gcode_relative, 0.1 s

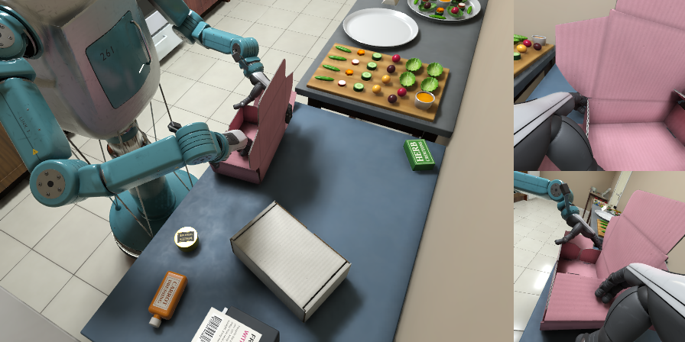R 486 -132 112, -25 15 -96, 53 85 0, 60, tips 15 9 124, 21 84 125, 4 85 125. L 495 92 53, -2 -77 -63, -99 -8 13, 96, tips 24 36 107, 22 -127 110, 4 -126 111. Base. Camera 783 -652 790, -25 57 -78, 94 33 -5

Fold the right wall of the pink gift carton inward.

T1 G91 G1 X2.5 Y8.1 Z-4.4 A-0.8 B-1.9 C3.8 S61.0
